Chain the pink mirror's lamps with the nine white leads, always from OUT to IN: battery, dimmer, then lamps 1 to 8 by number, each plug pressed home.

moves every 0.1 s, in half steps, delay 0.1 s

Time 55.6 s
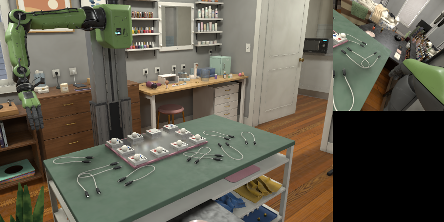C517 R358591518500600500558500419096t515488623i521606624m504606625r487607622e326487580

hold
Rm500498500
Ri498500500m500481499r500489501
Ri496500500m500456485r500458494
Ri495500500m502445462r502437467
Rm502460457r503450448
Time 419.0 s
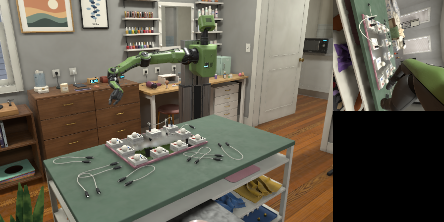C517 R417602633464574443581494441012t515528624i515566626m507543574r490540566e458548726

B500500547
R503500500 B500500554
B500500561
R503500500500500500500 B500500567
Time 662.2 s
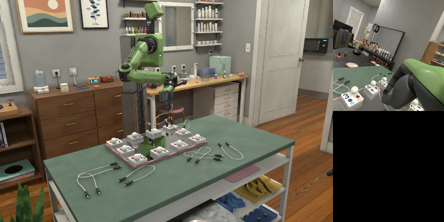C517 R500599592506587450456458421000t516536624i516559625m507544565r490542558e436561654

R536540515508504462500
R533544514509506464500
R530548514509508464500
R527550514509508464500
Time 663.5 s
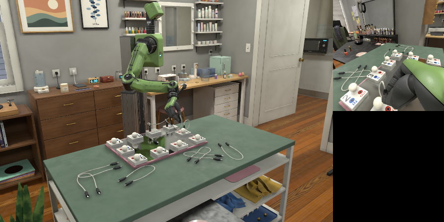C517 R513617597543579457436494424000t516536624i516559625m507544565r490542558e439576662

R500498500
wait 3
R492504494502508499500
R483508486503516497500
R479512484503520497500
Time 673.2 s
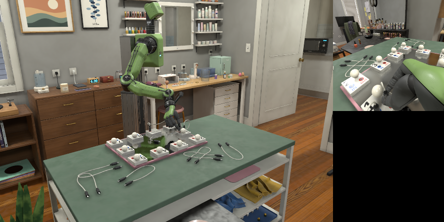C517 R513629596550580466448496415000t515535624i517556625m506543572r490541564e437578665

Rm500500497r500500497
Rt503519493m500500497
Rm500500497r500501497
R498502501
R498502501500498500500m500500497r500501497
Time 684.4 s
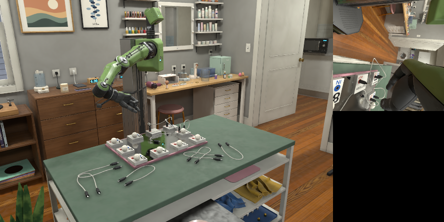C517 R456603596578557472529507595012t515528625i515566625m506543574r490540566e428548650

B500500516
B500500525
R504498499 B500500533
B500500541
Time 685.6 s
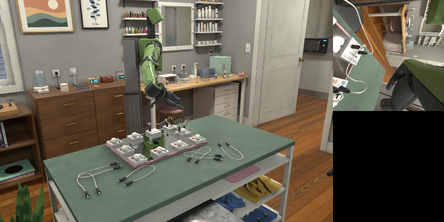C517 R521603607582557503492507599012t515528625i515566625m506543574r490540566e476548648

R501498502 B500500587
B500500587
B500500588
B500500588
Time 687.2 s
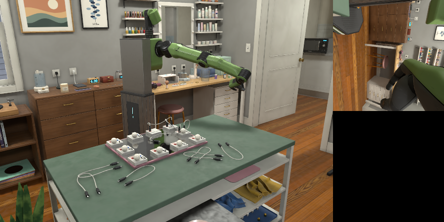C517 R625603713552557564420507559012t515528625i515566625m506543574r490540566e564548705

B500500518
R497498497
B496500502
B485500499
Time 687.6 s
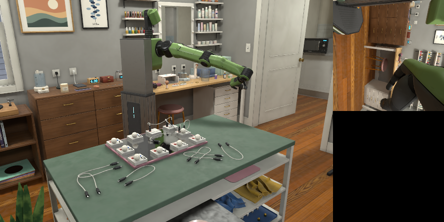C517 R628603722548557567416507555012t515528625i515566625m506543574r490540566e568548711

B471500500
B458500500
B448500500
B440500500
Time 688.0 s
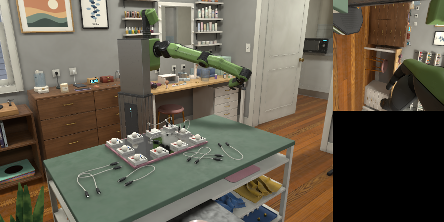C517 R622603714548557567416507555012t515528625i515566625m506543574r490540566e562548703

B435500500
B434500500
B436500500
B442500500
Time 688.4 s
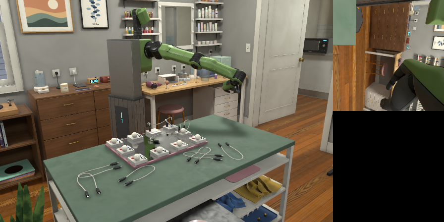C517 R606603693548557567417507555012t515528625i515566625m506543574r490540566e547548682

B451500500
B463500500
B475500500
hold
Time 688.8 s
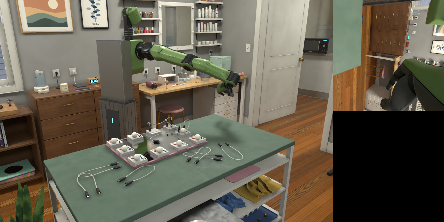C517 R594603675549556567417507555012t515528625i515566625m506543574r490540566e535548665

B498500495
B501500485
B500500472
R496500495 B500500460
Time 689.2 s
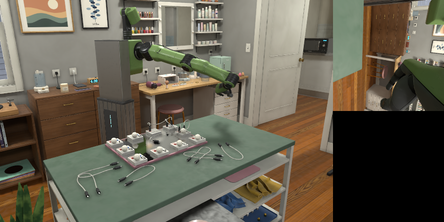C517 R592603671549557566417507556012t515528625i515566625m506543574r490540566e532548661

R495500491 B500500450
B500500441
B500500433
B500500426
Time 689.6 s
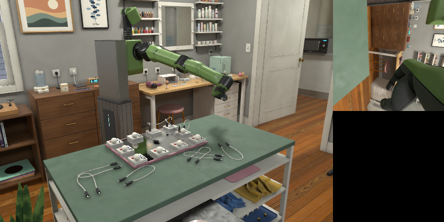C517 R583603648558557559426507566012t515528625i515566625m506543574r490540566e522549647

B500500421
R497498497 B500500419
B500500416
B500500416
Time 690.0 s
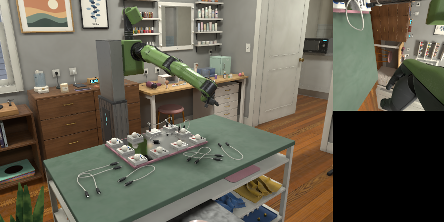C517 R562603615569557545442507581012t515528625i515566625m506543574r490540566e503549627

B500500417
B500500421
B500500426
R501500502 B500500433
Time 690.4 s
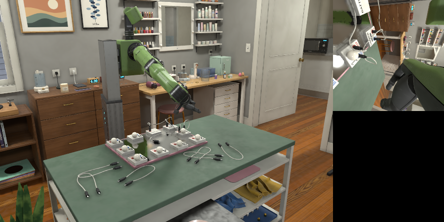C517 R532603585578557527463507592012t515528625i515566625m506543574r490540566e478549611

B500500441
B500500449
R501500502 B500500459
R503500503 B500500471
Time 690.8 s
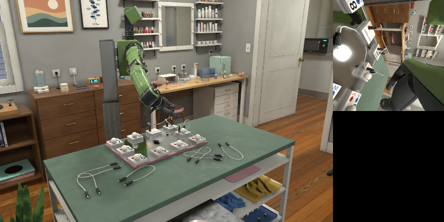C517 R506603568581556513479507598012t515528625i515566625m506543574r490540566e457549603

R504500502 B500500483
R505500503
R504498502
hold
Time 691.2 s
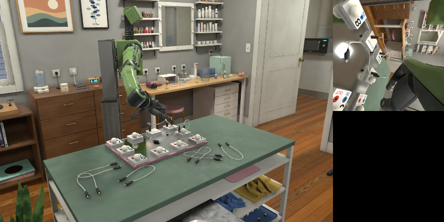C517 R497603564582556508485507599012t515528625i515566625m506543574r490540566e449548601

hold
hold
R476524512511506501500
R452552524520510502500
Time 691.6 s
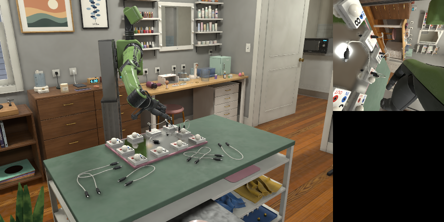C517 R498603564582557508485507599012t515528625i515566625m506543574r490540566e450548601

R439570527524516501500
R444572526521518501500
R454570525518520500500
R464562522514518501500
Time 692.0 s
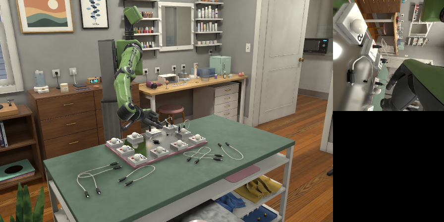C517 R486617569583556508497491600012t515528625i515566625m506543574r490540566e442557603

R476546518510514500500
R486530511506510501500
R494514505503504500500
R497506503
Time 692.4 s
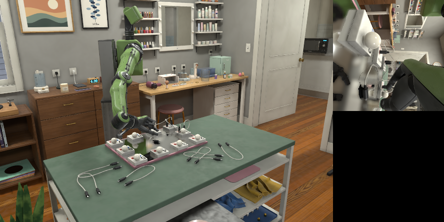C517 R482626572583555504506484599012t515528625i515566625m506543574r490540566e436564606

R498500501
R500500500500500500500
R499504498498502501500
R496532498494508502500
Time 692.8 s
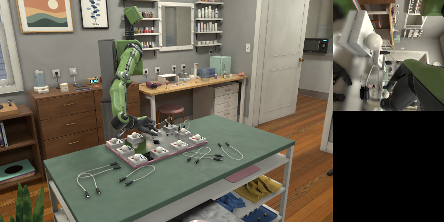C517 R482626572583555504506484599012t515528625i515566625m506543574r490540566e436565606

R493558501488512505500
R494560502488512505500
R497542500491510505500
R500520500
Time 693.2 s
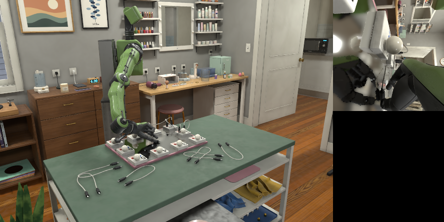C517 R481636572582557494514491599012t515528625i515566625m506543574r490540566e433567607

R500508500
Rt504499500
Rt504504500i500496500
Rt504505500
Ri501495500
Rt504505500i501494500
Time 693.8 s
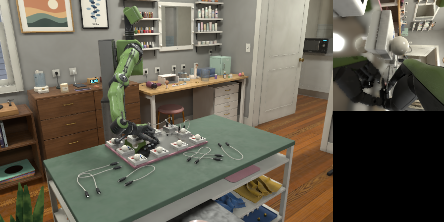C517 R480637572581558492515493599009t512530624i515565626m506543574r490540566e432567607

Rt503505500i501493499
Ri501492499
Rt503504500i501492499
Rt503504500
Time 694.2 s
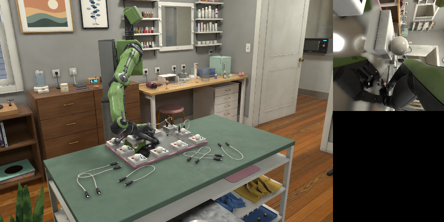C517 R481637572581558492515492599002t512535624i515561626m506543574r490540566e432567607

Rt502504500i501492499
Rt502502499i501493498
Rt503507498i502489496m500500498r500500498
Rt503512496i503484494m500500497r500500497
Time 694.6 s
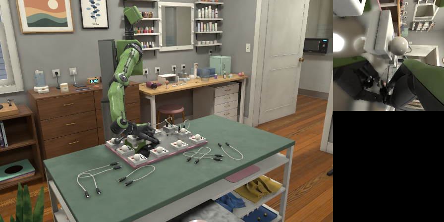C517 R481637572581558492515492599001t513536624i515560627m506544574r490540566e432567607

Ri503484494m500500497r500500497
R499504498t503512496m500500497r500500497
Rm500500497r500500497
Rm500500497r500500497
